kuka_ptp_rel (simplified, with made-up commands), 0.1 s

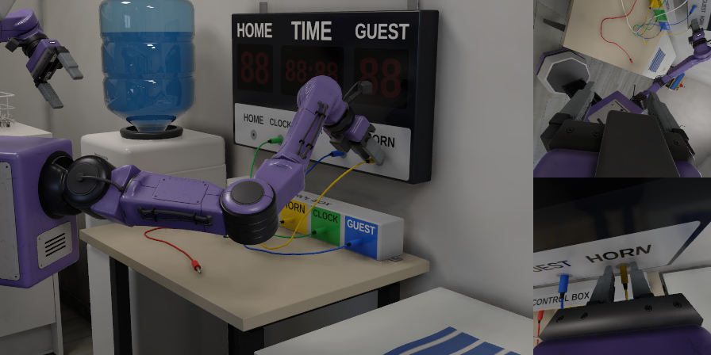R joints 150 99 60 94 34 90 0, 492 -678 1023, 63 -43 -65, -57 -82 -1, 30. L joints 156 21 36 77 46 -104 43, 464 60 1150, -22 -67 -71, -19 -69 70, 94. Torso joints 601. Camera -1030 -910 1305, 93 29 -21, 30 -96 0

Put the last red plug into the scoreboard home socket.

R: PTP_REL {A1 -0.04, A2 0.82, A3 1.04, A4 1.87, A5 -2.08, A6 2.36, A7 0.35}
R: GRIP(45.7)
